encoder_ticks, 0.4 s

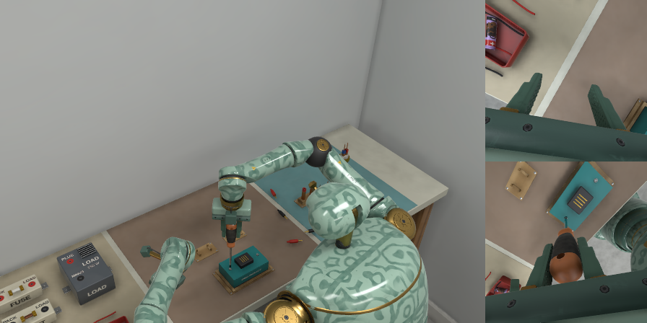R joints 130 0 -97 82 -96 106 -86, 456 68 219, 1 0 -100, -73 -68 -1, 33. L joints 120 68 -101 126 -131 98 38, 490 306 131, 34 5 -94, 16 -99 1, 66. Torso joints 229. Base. Camera -365 853 1373, 56 -56 -61, -70 -72 2
3530,2047,947,2985,957,3251,1066,33,3416,2826,893,3482,562,3166,2476,66,229,0,0,2048

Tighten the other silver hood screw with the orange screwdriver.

3536,2044,932,2984,975,3237,544,0,3416,2826,893,3481,562,3166,2476,66,229,0,0,2048
